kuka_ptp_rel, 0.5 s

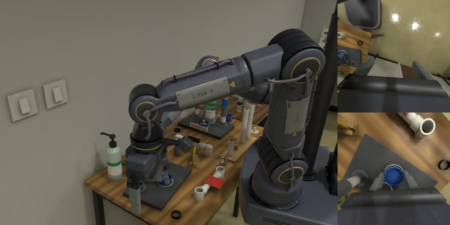R joints -19 75 18 71 -39 66 25, 464 64 48, -18 -11 -98, -51 86 0, 55. L joints 29 4 -3 92 -18 73 -28, 349 470 324, 0 0 -100, 0 100 0, 110. Torso joints 524. Base. Camera 106 974 791, 32 -84 -43, -93 -36 1

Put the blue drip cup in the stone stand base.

R: PTP_REL {A1 0.10, A2 0.52, A3 -0.24, A4 -0.13, A5 -0.11, A6 -0.42, A7 -0.05}
R: GRIP(69.9)
